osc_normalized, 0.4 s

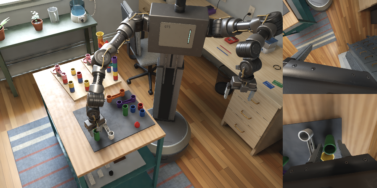R 615 -427 82, 1 0 -100, 69 -72 1, 50. L 539 329 419, 1 0 -100, 0 100 0, 110. Base. Camera 1524 -93 1368, -70 -6 -71, -11 99 3

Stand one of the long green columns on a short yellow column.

[0.000, 0.003, 0.000, 0.005, -0.006, 0.001, 0.82, 0.000, 0.000, 0.000, 0.000, 0.000, 0.000, -1.00, 0.000, 0.000, 0.000]
